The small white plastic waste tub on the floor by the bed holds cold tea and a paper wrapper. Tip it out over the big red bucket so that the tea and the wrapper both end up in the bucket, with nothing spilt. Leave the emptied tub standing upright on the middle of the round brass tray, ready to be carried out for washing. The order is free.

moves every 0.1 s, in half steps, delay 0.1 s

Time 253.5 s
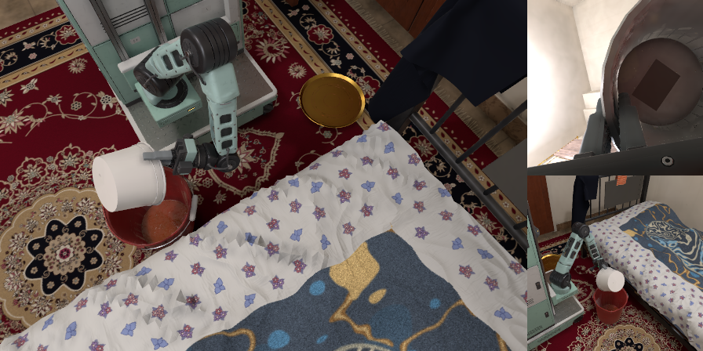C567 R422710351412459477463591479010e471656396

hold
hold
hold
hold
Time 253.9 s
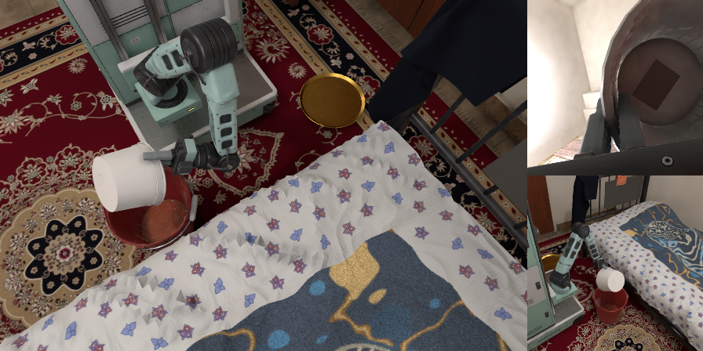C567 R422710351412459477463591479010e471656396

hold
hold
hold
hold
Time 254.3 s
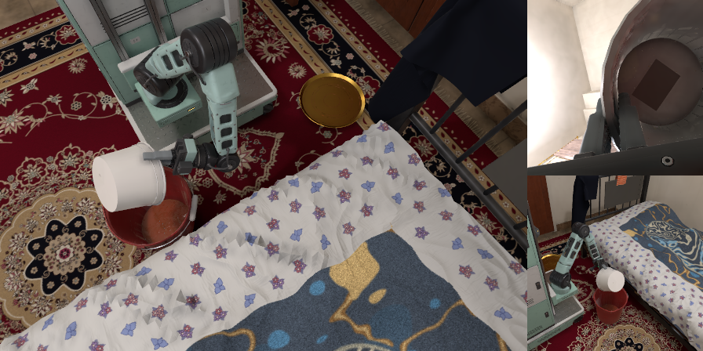C567 R422710351412459477463591479010e471656396

hold
hold
hold
hold
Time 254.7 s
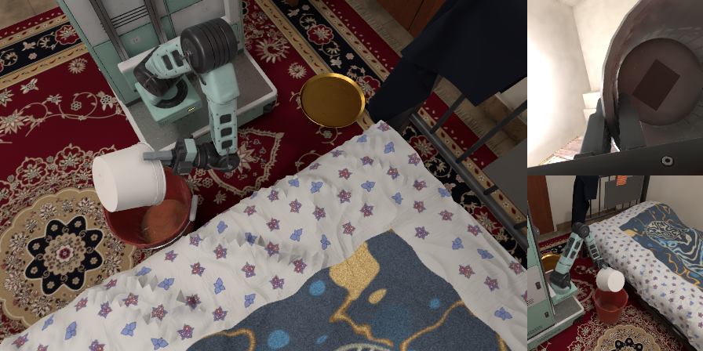C567 R422710351412459477463591479010e471656396

hold
hold
hold
hold
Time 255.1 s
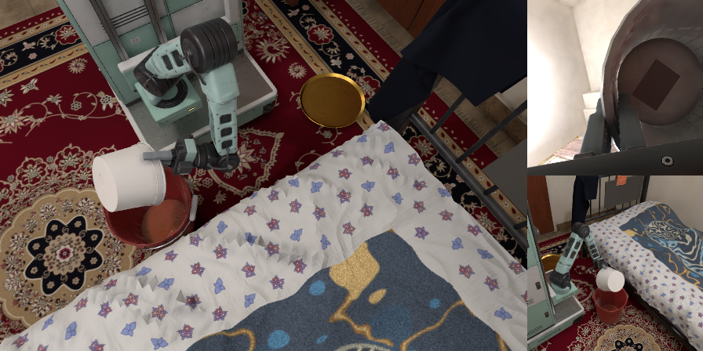C567 R422710351412459477463591479010e471656396

hold
hold
hold
hold
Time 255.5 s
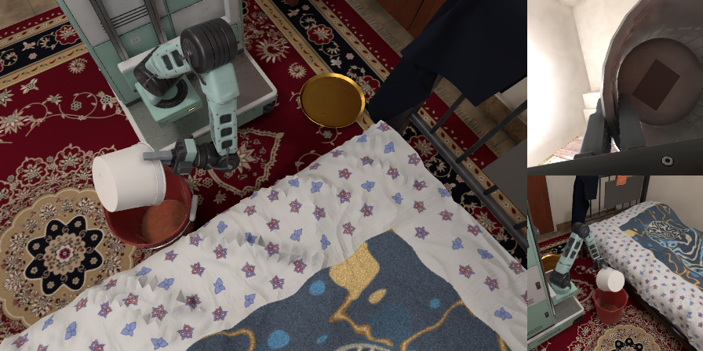C567 R422710351412459477463591479010e471656396

hold
hold
hold
hold
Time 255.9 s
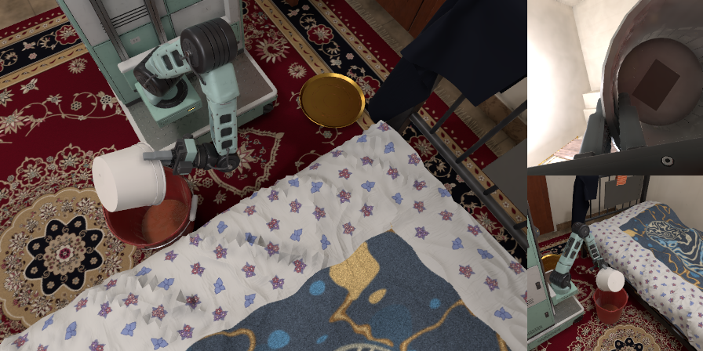C567 R422710351412459477463591479010e471656396

hold
hold
hold
hold
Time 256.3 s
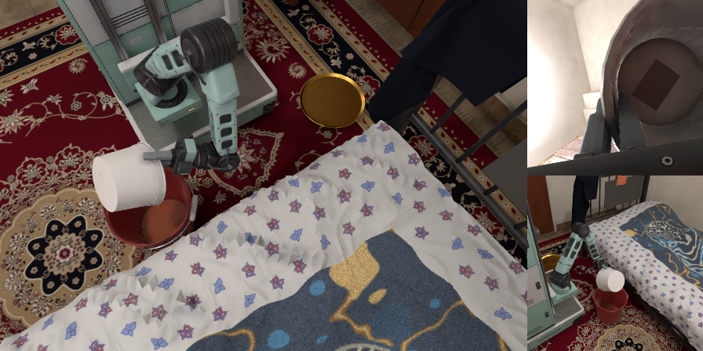C567 R422710351412459477463591479010e471656396

hold
hold
hold
hold
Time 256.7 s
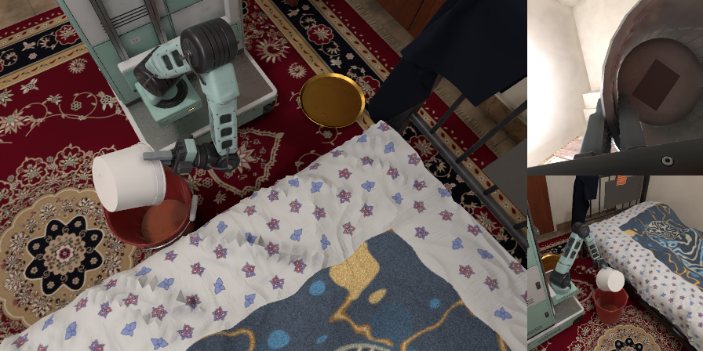C567 R422710351412459477463591479010e471656396

hold
R494498496500500498500
R488494491504500492500e487480519
R477490483509500486500e476468531
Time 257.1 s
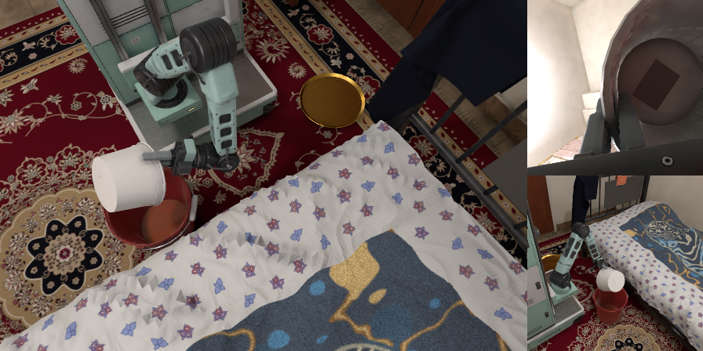C567 R422710351412459477464591479010e471656396

R469486480513500479500e456456534
R457484472517500471500
R446482465520498465500
R440482461524498461500
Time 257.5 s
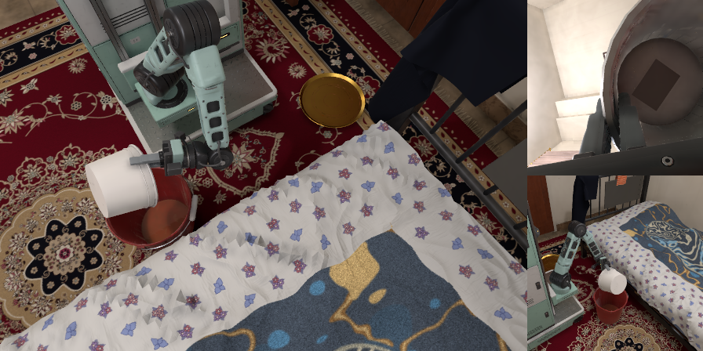C567 R416707346407475474478597488010e463648401

R440484459528500457500
R454488466528502455500
R477496479526502457500
R508504498524504459500
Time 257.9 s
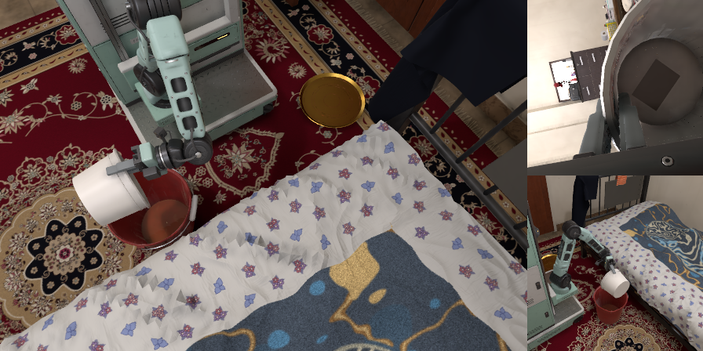C567 R404704337405514474512599509010e444638410

R535510514522506461500
R564516533520508461500
R588522548520510463500
R605526561518512465500
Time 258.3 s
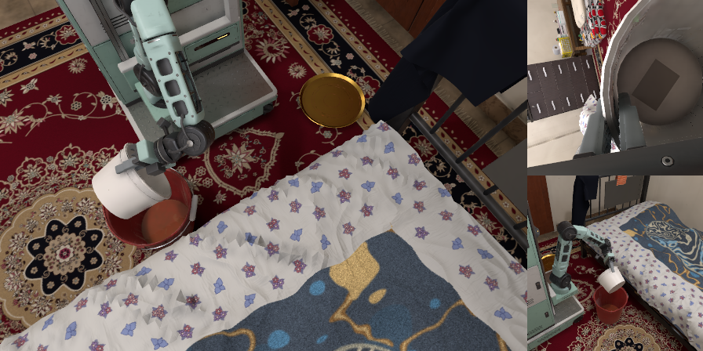C567 R410706340411540481536591522010e436634416

R616528568516514465500
R616532572514514467500
R614536574515514469500
R612544577515512469500
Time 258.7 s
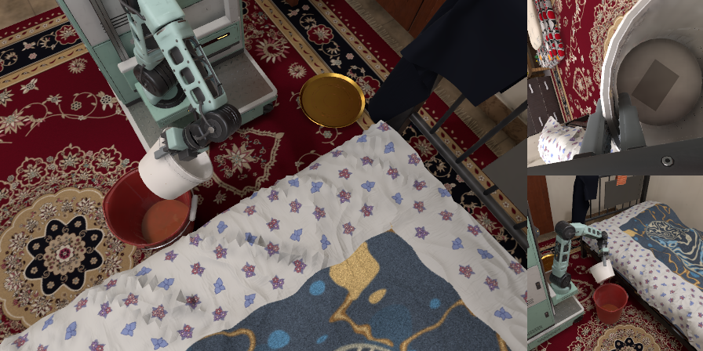C567 R436712355424565496561574529010e437634419

R608548579513512469500
R606556579511512471500
R602560577509512472500
R598566579509512474500
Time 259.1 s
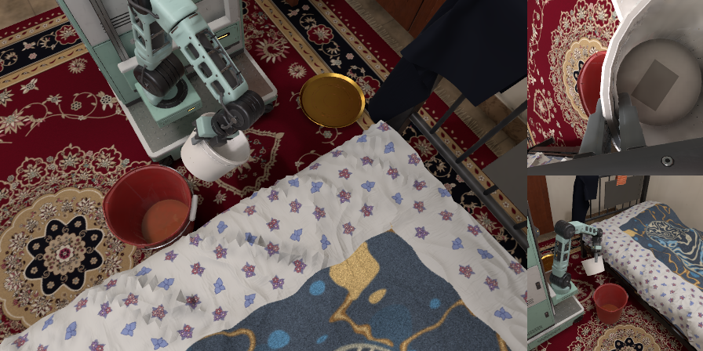C567 R458722371439579507577556530010e440634420

R594570579509510474500
R596572579509510474500
R594572579507510474500
R592570582507510474500
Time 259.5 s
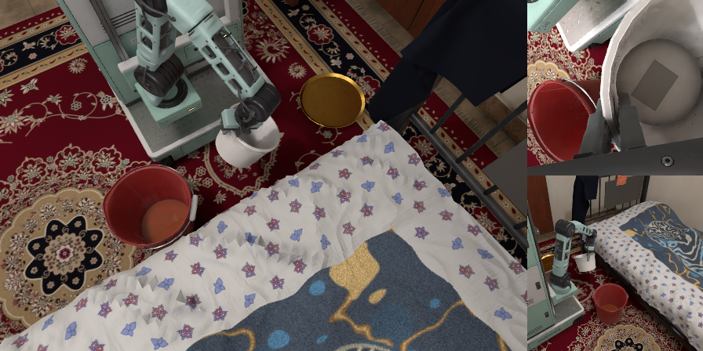C567 R477735387456588516588539527010e446636419

R590570584507510476500
R588570586507510476500
R588568586505510476500
R588568586505510474500
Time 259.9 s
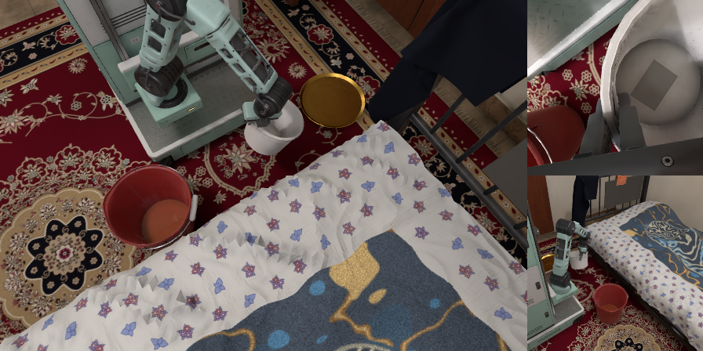C567 R496749404474594522595521523009e453638419

R586568588505510474500
R584568588505510476500
R585566590503510476500
R583566590503508476500
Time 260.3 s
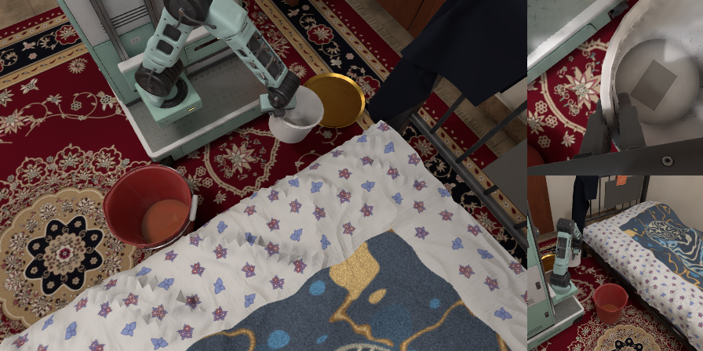C567 R513762422492596527598504517009e462642420

R583566590503508476500
R581564592503510478500
R581564594503510478500
R579562596501510482500
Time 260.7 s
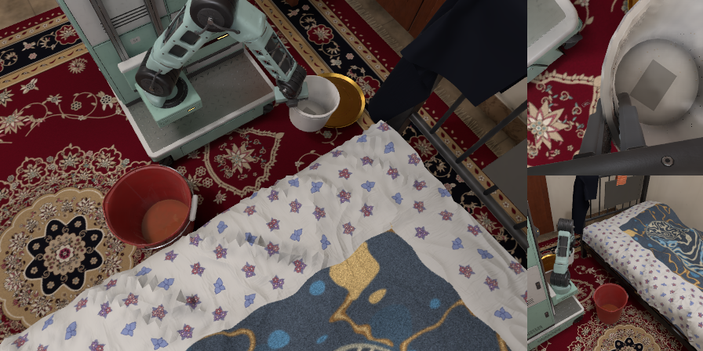C567 R530774440509595528599487511009e474649422

R577560596501508486500
R575556598501508488500
R571556599500510490500
R567556597500510494500
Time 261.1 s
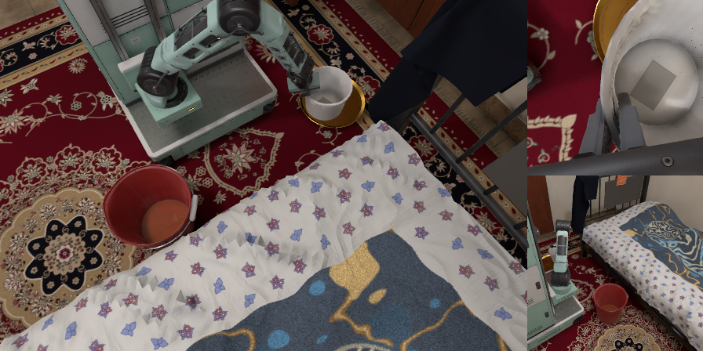C567 R546786460520594528597477505009e488659429

R563558591500508496500
R554564579500506498500
R543566566500506498500
R530566547500506498500
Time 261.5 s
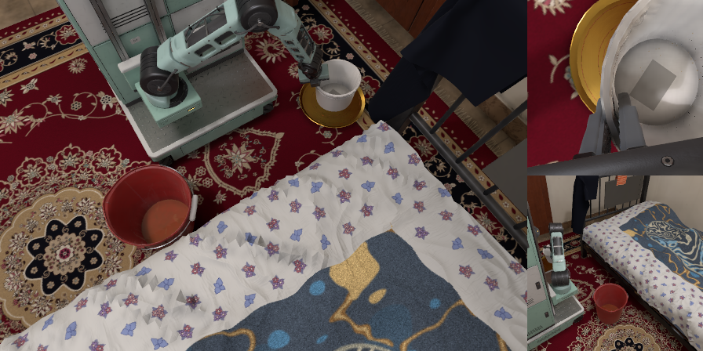C567 R558797478524593527597475500009e498672444

R522566533
R511562517
R504554508
R500540502
